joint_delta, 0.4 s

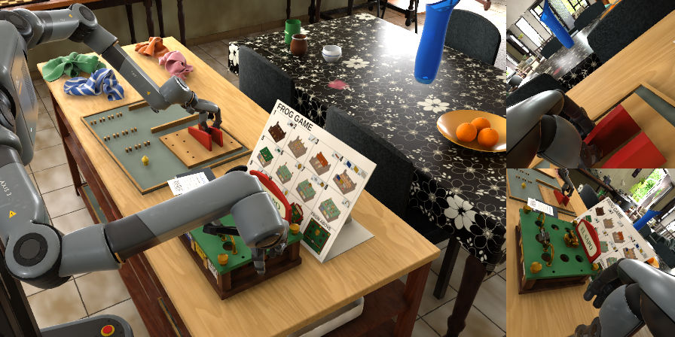R joints 17 61 -1 87 91 -81 -53, 553 -435 242, 0 0 -100, 54 84 0, 33, tips 16 22 123, 26 71 124, 6 71 124, -13 40 67. L joints 52 68 -98 82 14 -30 108, 624 392 61, 7 3 -100, -95 -30 -7, 5, tips 17 -36 123, 24 -57 124, 6 -57 124, -13 -40 62. Torso joints 769. Base. Camera 326 -1125 983, 23 78 -58, 96 -29 -1

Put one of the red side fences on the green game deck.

R499500501501500500500500t500500500i500501500m500500500r500500500 L526536497551532482473495t502482493i499509496m500509496r500499496 B500500500
